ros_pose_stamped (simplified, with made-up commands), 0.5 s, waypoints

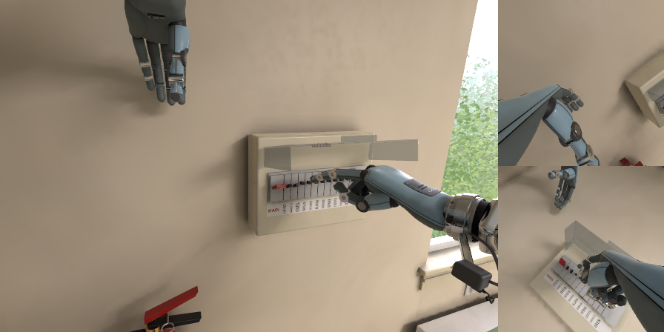R 448 -327 1464, 61 12 -79, 75 25 62, 0, tips 34 119 85, 32 167 127, 6 62 69, -9 58 63, -21 57 57. L 522 -29 1671, 0 0 -100, -100 0 0, 108, tips 16 -23 126, 25 -155 127, 7 -155 127, -11 -156 122, -28 -156 103. Camera 101 -27 1643, 93 -28 -23, -29 -96 0
right_pose: {position: {x: 0.4483, y: -0.3270, z: 1.4638}, orientation: {x: 0.564, y: 0.758, z: 0.241, w: 0.221}}
right_gripper: {position: 0.0000}
right_thumb: {thumb_x: 0.0344, thumb_y: 0.1190, thumb_z: 0.0855}
right_index: {index_x: 0.0318, index_y: 0.1668, index_z: 0.1270}
right_middle: {middle_x: 0.0059, middle_y: 0.0624, middle_z: 0.0686}
right_ring: {ring_x: -0.0090, ring_y: 0.0578, ring_z: 0.0629}
right_little: {little_x: -0.0213, little_y: 0.0572, little_z: 0.0565}
left_pose: {position: {x: 0.5219, y: -0.0289, z: 1.6706}, orientation: {x: 0.707, y: -0.707, z: 0.000, w: 0.000}}
left_gripper: {position: 0.1080}
left_thumb: {thumb_x: 0.0161, thumb_y: -0.0228, thumb_z: 0.1263}
left_index: {index_x: 0.0249, index_y: -0.1552, index_z: 0.1273}
left_middle: {middle_x: 0.0065, middle_y: -0.1551, middle_z: 0.1273}
left_ring: {ring_x: -0.0114, ring_y: -0.1558, ring_z: 0.1225}
left_little: {little_x: -0.0280, little_y: -0.1557, little_z: 0.1031}

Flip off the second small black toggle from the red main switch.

right_pose: {position: {x: 0.4874, y: -0.3125, z: 1.4590}, orientation: {x: 0.567, y: 0.756, z: 0.240, w: 0.222}}
right_thumb: {thumb_x: 0.0343, thumb_y: 0.1191, thumb_z: 0.0859}
right_index: {index_x: 0.0318, index_y: 0.1673, index_z: 0.1267}
right_middle: {middle_x: 0.0059, middle_y: 0.0622, middle_z: 0.0693}
right_ring: {ring_x: -0.0092, ring_y: 0.0581, ring_z: 0.0633}
right_little: {little_x: -0.0206, little_y: 0.0571, little_z: 0.0567}
left_pose: {position: {x: 0.5223, y: -0.0288, z: 1.6704}, orientation: {x: 0.707, y: -0.707, z: 0.000, w: 0.000}}
